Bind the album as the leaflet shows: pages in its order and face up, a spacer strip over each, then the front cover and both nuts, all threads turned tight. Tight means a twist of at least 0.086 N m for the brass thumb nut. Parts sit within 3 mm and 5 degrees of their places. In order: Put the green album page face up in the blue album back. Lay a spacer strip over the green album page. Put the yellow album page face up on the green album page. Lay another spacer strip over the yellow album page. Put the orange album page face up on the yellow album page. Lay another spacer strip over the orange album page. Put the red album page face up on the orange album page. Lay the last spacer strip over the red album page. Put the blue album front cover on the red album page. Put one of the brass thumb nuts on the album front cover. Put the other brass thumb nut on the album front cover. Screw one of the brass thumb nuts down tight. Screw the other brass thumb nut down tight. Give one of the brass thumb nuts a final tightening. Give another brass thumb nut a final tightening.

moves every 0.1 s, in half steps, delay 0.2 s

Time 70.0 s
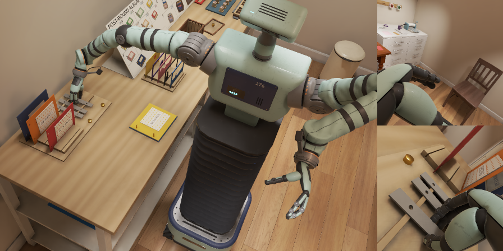C549 R413819552498600496463496407016t513524604i520554605m506553605e470727558 L586700369418544463454491589081t513510603i518411604m503411605e671651435

R503458500
R504450498
R503464500
hold
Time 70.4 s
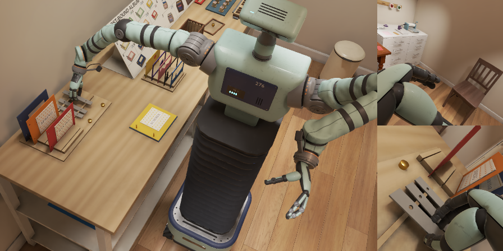C549 R413813552498600496463496407016t513525604i520553605m505553605e469721559 L586700369418544463454491589081t513510603i518411604m503411605e671651435

hold
hold
R503496500
R504490498
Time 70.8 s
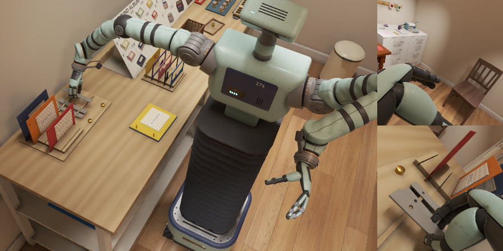C549 R413810552498600496463496407016t513525604i520553605m505553605e468717560 L586700369418544463454491589081t513510603i518411604m503411605e671651435

R512468491501498498500
R520446480504498495500
R541444456511494489500
R565454434520488480500
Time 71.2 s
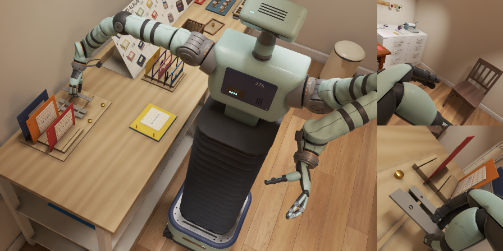C549 R414806550499600497464497407016t513525604i520553605m505553605e468713559 L586700369418544463454491589081t513510603i518411604m503411605e672651435

R580466425525488477500
R587478423524492478500
R593488425521496483500t499509498m500496499
R596496430517502491500
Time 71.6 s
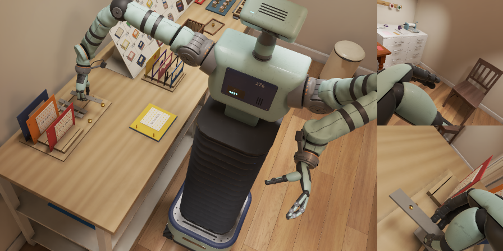C549 R428798536512598513471516406016t513525604i520553605m505553605e467693553 L586700369418544462454491589081t513510603i518411604m503411605e671651435

R600502435512508497500
R602508439510510500500
R601512444506512502500
R602516449505512504500
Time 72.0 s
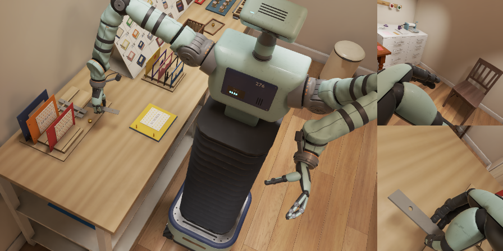C549 R449799521518595524469529409016t512525604i520553605m505554605e468683549 L586700369418544462454491589081t513510603i518411604m503411605e671651435

R600522458501510506500
R595526465497508508500
R591530474492506507500t502509498m500495498
R585532482490504507500
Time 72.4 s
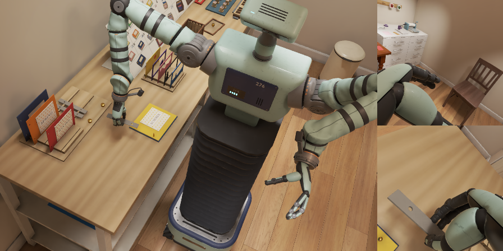C549 R471804510516595525460530413016t511525604i520553605m505554605e467687550 L586700369418544463454491589081t513510603i518411604m503411605e671651435

R570528488491502506500e490566500
R550520493492500504500e492548497
R528510496e497528500
Re500510500
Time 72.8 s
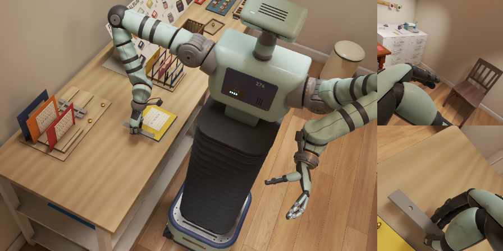C549 R488811506512598518457521412016t512525604i520553605m505553605e464703551 L586700369418544463454491589081t513510603i518411604m503411605e671651435

hold
hold
R502496501
hold
R502498501
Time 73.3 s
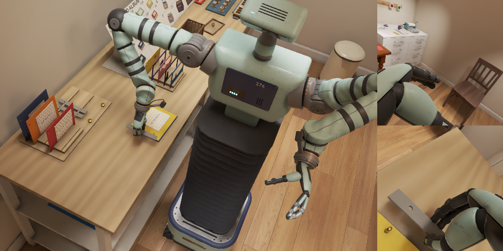C549 R489812505512598517457521412016t512525604i520553605m505553605e464705551 L586700369418544463454491589081t513510603i518411604m503411605e671651435

R502498501499502502500
R502498501
R502498501500500500500
hold
hold
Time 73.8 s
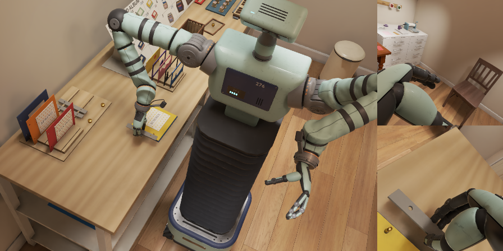C549 R489812505511598517456520413016t512525604i520553605m505553605e464705551 L586700369418544463454491589081t513510603i518411604m503411605e671651435

R509496514504502505500
R517498528507502510500
R518502529507502510500
R516506525505504506500
R509508514503502502500
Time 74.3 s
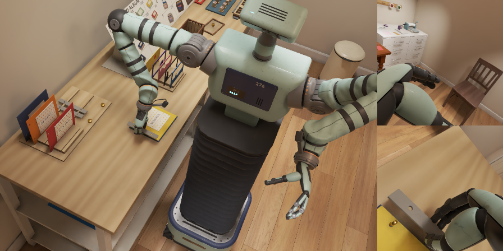C549 R491812509507598520454521414016t512525604i520553605m505553605e464707552 L586700369418544463454491589081t513510603i518411604m503411605e671651435

R504508505
R503504502502498501500
R503500502502496501500
R504498505500496500500
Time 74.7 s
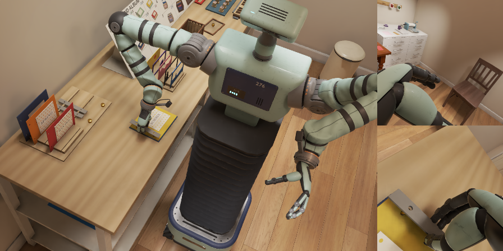C549 R493814512505597522453522414016t512525604i520553605m505553605e464710552 L586700369418544463454491589081t513510603i518411604m503411605e671651435

R504498505499496502500
R503500500500498503500
R501500496504498505500
hold
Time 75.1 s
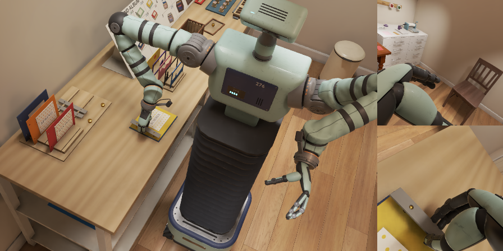C549 R493815512504597522455522413016t513525604i520553605m505553605e465710553 L586700369418544463454491589081t513510603i518411604m503411605e671651435

hold
hold
R500500500495500496500
R499502502493500492500
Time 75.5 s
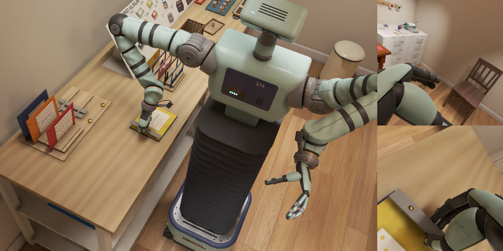C549 R493815512502597524455522413016t513525605i520553605m505553605e464711552 L586700369418544463454491589081t513510603i518411604m503411605e671651435

R500500503495504494500
R500498503498508496500
R502498504500510497500
R504498505498508499500
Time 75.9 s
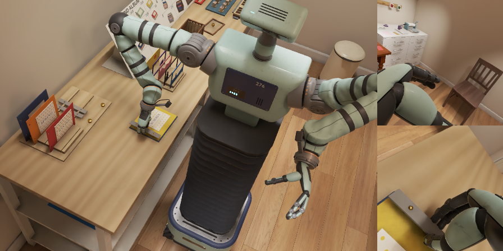C549 R493816512506598521455521413016t513525605i520553605m505553605e465710553 L586700369418544463454491589081t513510603i518411604m503411605e671651435

R502498501498500499500
R500500500498494496500
hold
hold
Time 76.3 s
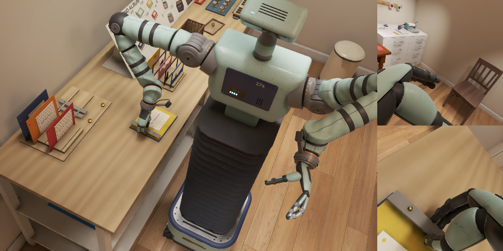C549 R493816512508598519452521415016t512525604i520553605m505553605e465710553 L586700369418544463454491589081t513510603i518411604m503411605e671651435

hold
R503500500492500504500
R504502501487500507500
R503504502484500508500
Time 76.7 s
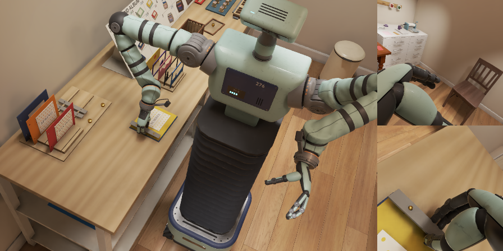C549 R493816512509598519454521414016t512525605i520553605m505553605e465710553 L586700369418544463454491589081t513510603i518411604m503411605e671651435

R502506504484500508500
R502506504484500508500
R502504504484500508500t501507498i500497499m500497499
R503502502491500506500t500502500i500499500m500499500
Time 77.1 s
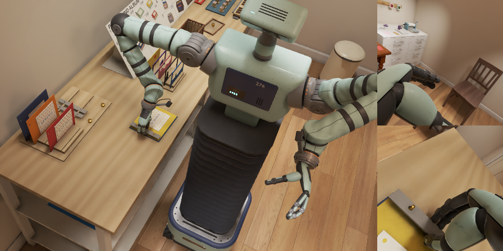C549 R493818512504600508453509412016t512525605i520553605m505553605e466713556 L586700369418544463455491589081t513510603i518411604m503411605e671651435

Rt500499500i500501500m500501500
Rt500499500i500501500m500501500
R500496500t500498500i500502500m500502500
Rt500498500i500503500m500503500
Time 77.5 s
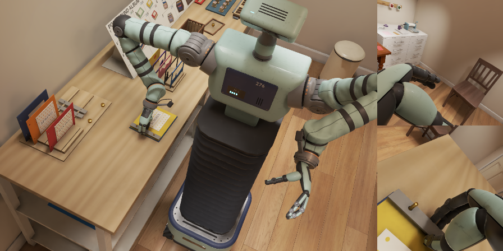C549 R493819513500600501453500412018t512523605i520554605m506554606e467716558 L586700369418544463454491589081t513510603i518411604m503411605e671651435

Rt500495500i500506500m500505500
Rt500496500i500505500m500505500
hold
hold
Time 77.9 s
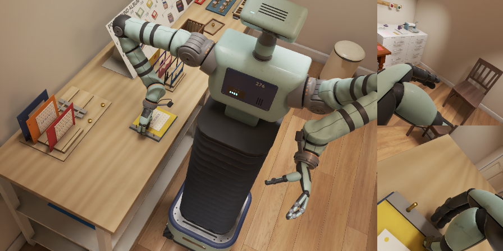C549 R493819513500600501453501412023t512521605i520557605m506557605e467716558 L586700369418544463454491589081t513510603i518411604m503411605e671651435

hold
hold
R502468501
R500440500t501503500i500497500m500497500
R485430493t501506499m500498499
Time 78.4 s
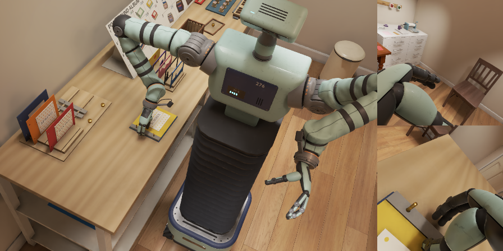C549 R493819513500600501453501412029t512518605i520560605m506560606e467716558 L586700369418544463454491589081t513510603i518411604m503411605e671651435

R464430488501500498500t500504500m500497500
R442434491510510487500t500502500
R421436498521520476500t500505499i500497499m500497499
R416434511532530464500t500502500i500497500m500497500
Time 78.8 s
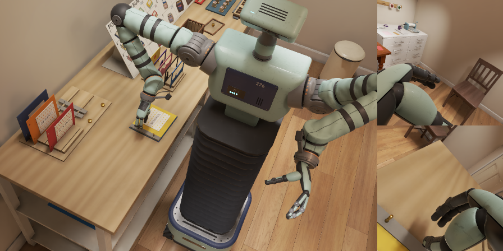C549 R489805511500600501453501412023t513522604i520558605m506558605e466699555 L586700369418544462454491589081t513510603i518411604m503411605e671651435

R417434522536538457500t500503499m500498499
R411444530522540454500t500500501m500499500
R400460539506538459500t500502500m500499500
R393482551490536470500t501506499i499497499m500497500e493520520
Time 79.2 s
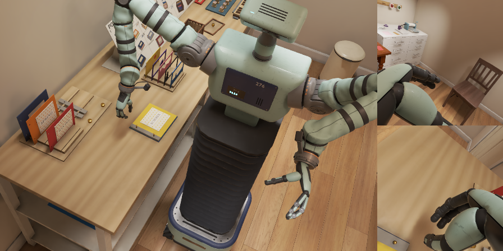C549 R472791515528594519439533428017t513525604i520555605m506555605e472673545 L586700369418544462454491589081t513510603i518411604m503411605e671651435

R395504558476532479500t500499500i500499500m500499501e481552538
R400520562464530488500
R404528560455532496500i500501500
R408528551450538502500i500501500
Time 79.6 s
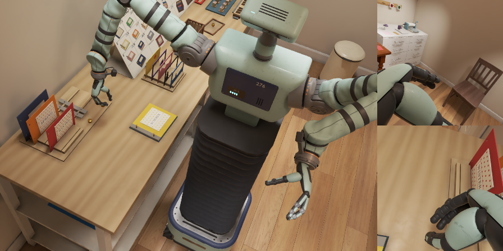C549 R449787524554584502432545442012t513528604i520553605m506553605e472675548 L586700368418544463455491589081t513510603i518411604m503411605e671651434

R416526541451544508500
R428522531453550512500
R442518523453552515500
R455514513457554517500
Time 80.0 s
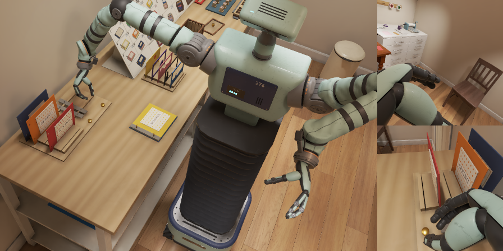C549 R428792534549577458417526451017t513525604i520554605m506554606e466696553 L586700369418544463455491589081t513510603i518411604m503411605e671651435

R461512505459556517500
R467510500463558515500
R471508495463558515500
R474510495463556515500
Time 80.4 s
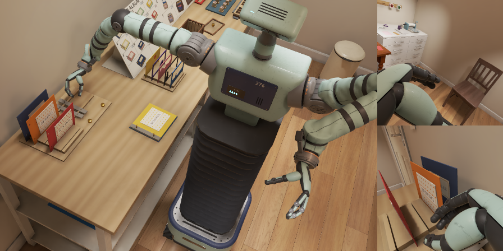C549 R414795536516560422402503482017t513524604i520554605m506554606e467710557 L586700369418544463455491589081t513510603i518411604m503411605e672651434

R475510493466554514500
R480508493471546511500
R488506493478534506500
R496504495488518503500
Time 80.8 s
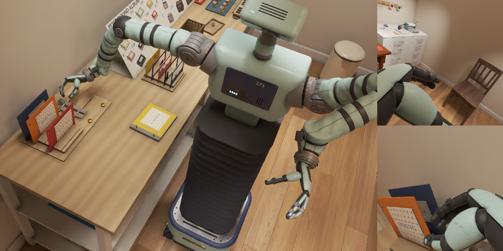C549 R405795535474536410403492525017t513524604i520554605m506554606e468718559 L586700369418544463454491589081t513510603i518411604m503411605e671651434

hold
R503498500
hold
hold
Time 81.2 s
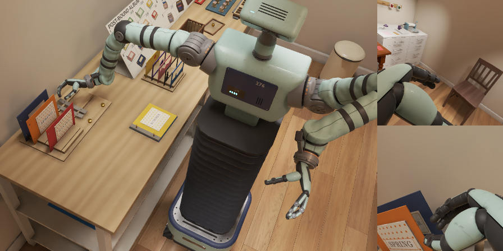C549 R403796535459526413409492540017t513524604i520554605m506554606e469722558 L586700369418544463454491589081t513510603i518411604m503411605e671651435

hold
R504496498
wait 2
R501496498
hold
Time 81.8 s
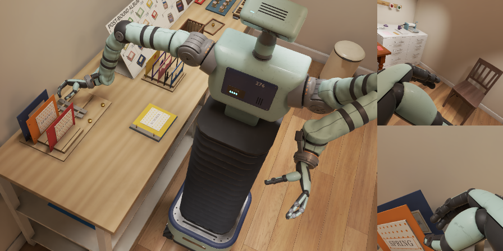C549 R403796534459526413409492540017t513524604i520554605m506554606e468722558 L586700369418544463454491589081t513510603i518411604m503411605e671651434

hold
R485502483498500493500
R467506464494502488500
R467508457496502489500
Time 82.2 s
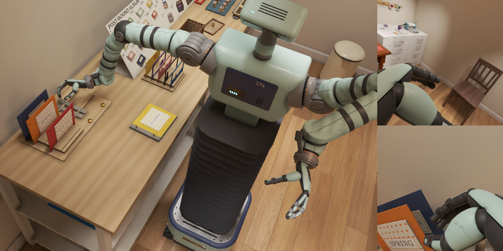C549 R402797534459526412409493540017t513524604i520554605m506554606e468722558 L586700369418544463454491589081t513510603i518411604m503411605e671651434

R475510453
R481508453498500499500
R485506461
R491502478m500501500
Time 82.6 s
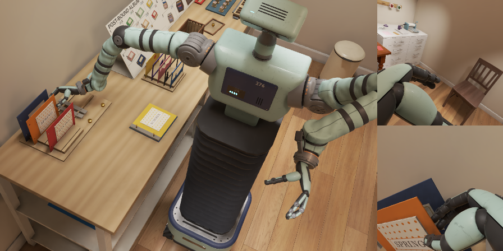C549 R395799524460526412409500541017t513524604i520554605m506554606e467726555 L586700369418544463454491589081t513510603i518411604m503411605e671651434

R499500492
hold
Rt500503500i500498500m500497500
Rt500505500i500495500m500495500
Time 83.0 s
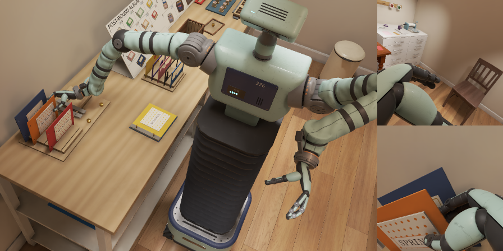C549 R393801519460525412409500541017t513524604i520554605m506553605e467729552 L586700369418544463454491589081t513510603i518411604m503411605e671651434

Rt500505500m500495500
Rt500505500i500495500m500494500
Rt500505500i500495500m500494500
Rt500505500i500495500m500494500
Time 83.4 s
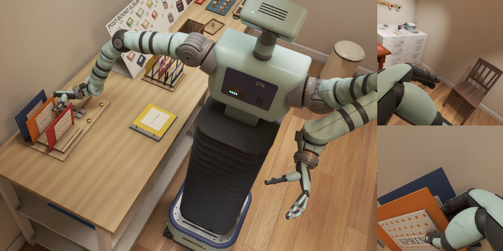C549 R393801520460525412409500541007t513529605i520549605m506548606e467729552 L586700369418544463454491589081t513510603i518411604m503411605e671651434

Rt500503500i500495500m500497500
Rt500502499i500498500m500498499
Rt501507498i499498499m499496498
Rt501511496i499497498m499494497
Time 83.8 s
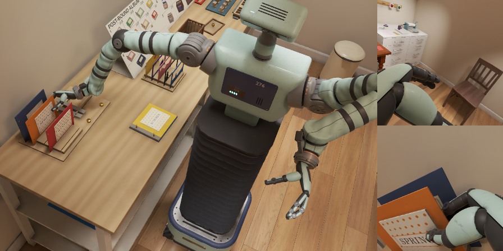C549 R393801520460525412409500541002t513531605i520545606m506545607e467729552 L586700369418544463454491589081t513510603i518411604m503411605e671651434

R503492500
R503476500t501511496i499496498m500493497
R502460501
R502456501
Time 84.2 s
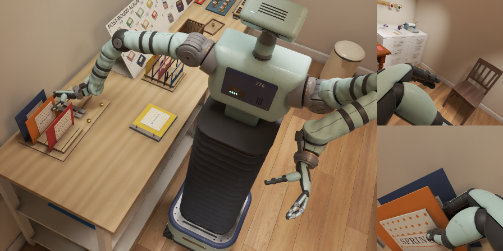C549 R393800519460526412409500541000t513532604i520545605m505545606e467728552 L586700369418544463454491589081t513510603i518411604m503411605e671651434

R504460501
R503474500
hold
R502496501
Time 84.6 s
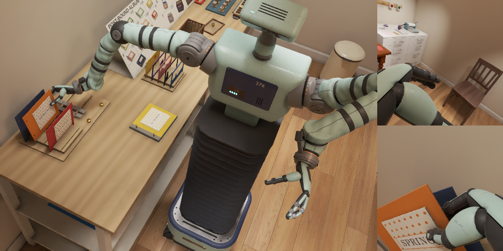C549 R393792519460526412409500541000t513532604i520546605m506544606e466720554 L586700369418544463454491589081t513510603i518411604m503411605e671651434

hold
hold
hold
hold
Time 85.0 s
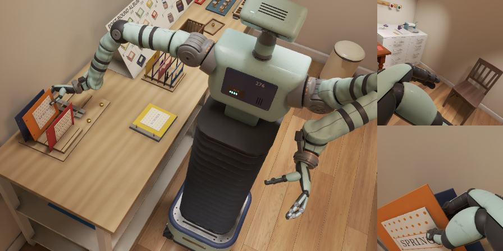C549 R393792520460526412409500541000t513532604i520546605m506544606e466719554 L586700369418544463454491589081t513510603i518411604m503411605e671651434

R503494502
hold
hold
hold
R506458495
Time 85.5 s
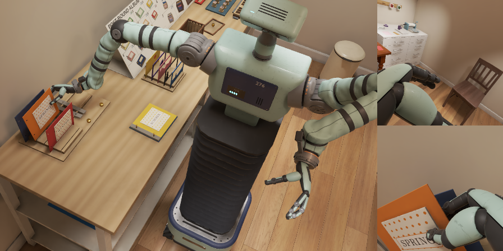C549 R393791520460526412409500541000t513532604i520546605m506544606e466719554 L586700369418544463454491589081t513510603i518411604m503411605e671651434

R512420491
R516402489
R517396488
R517396488500498500500
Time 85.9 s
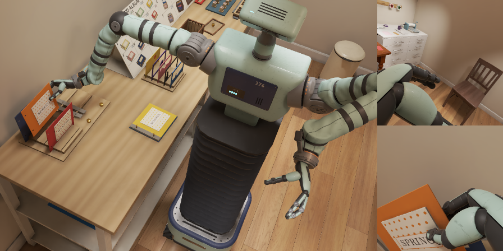C549 R394781519460526412409500541000t513532604i520546605m506544606e465710554 L585700369418544463454491589081t513510603i518411604m503411605e671651434

R520396487498498499500
R539406489492494491500
R560426493483488482500
R583476503473482469500
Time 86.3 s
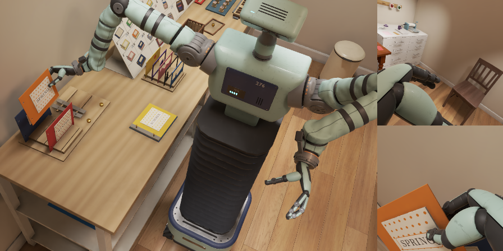C549 R398759516461526412409502541000t513532604i520546605m506544606e468687551 L586700369418544462454491589081t513510603i518411604m503411605e671651434

R600528511467480457500
R602558518475484443500
R601566522487488432500
R596564523498492428500
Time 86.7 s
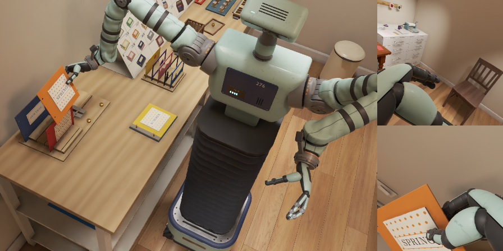C549 R418758516477516404410533527000t513532604i520546605m506544606e471677548 L586700369418544463454491589081t513510603i518411604m503411605e671651434

R591560522506494424500t499510497i500496499m498494497
R590558521511496423500
R590556524513500424500
R595554527514502430500
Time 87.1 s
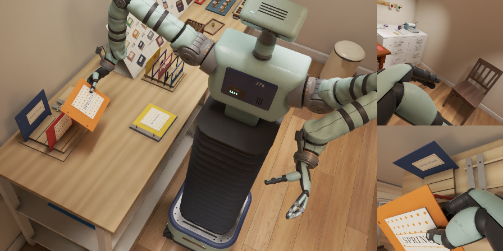C549 R438773521492522403440577523000t513532605i520546605m506544606e471676548 L586700369418544463454491589081t513510603i518411604m503411605e671651435

R601550529509504439500
R604546532505508451500
R608540533502510461500
R607532532499514474500
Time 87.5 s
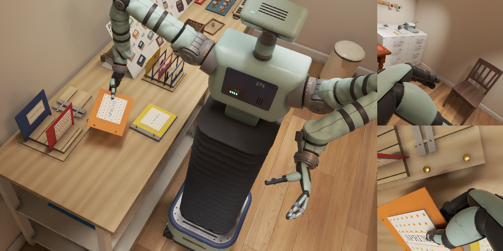C549 R460786526502530405484594529000t513531605i521545605m505544606e470678548 L586700369418544463454491589081t513510603i518411604m503411605e671651434

R607526532498516483500
R607524532494518491500
R607522532494520495500
R605520530494520498500
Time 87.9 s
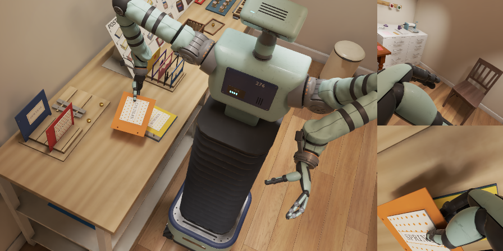C549 R486794534493528404505596527000t513531605i521545605m505544606e469691556 L586700369418544463455491589081t513510603i518411604m503411605e671651434

R601518529494518498500
R589516525494516498500e522576547
R570512521496512499500e524560538
R540506510498506499500
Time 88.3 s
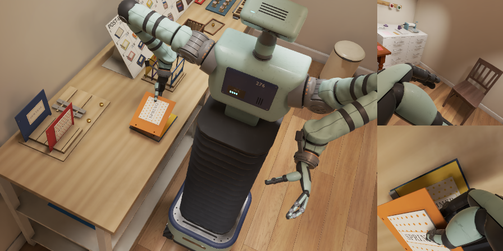C549 R505798540481524405510597522000t513531605i521545605m505544606e472703566 L586700369418544463455491589081t513510603i518411604m503411605e671651434

hold
hold
hold
hold
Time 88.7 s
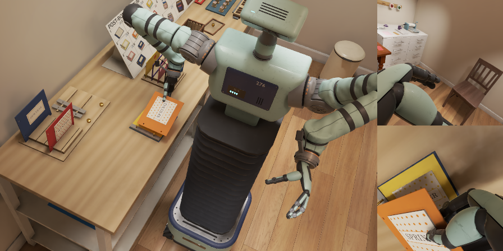C549 R512799542477523405511597520000t513531605i521545605m505544606e475712571 L586700369418544463454491589081t513510603i518411604m503411605e671651435

hold
R500498500
R498498499
hold
hold
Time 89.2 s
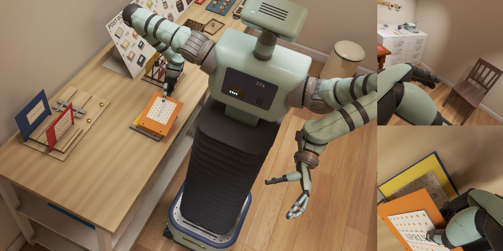C549 R512800541477523405511597521000t513531605i521545605m505544606e475711571 L586700369418544463454491589081t513510603i518411604m503411605e671651435

hold
R485502503498500506500i499497499m500495497
R468506506496500512500t499510497m500496498
R468510506497500510500i499498499
R476512505497500508500t499509497
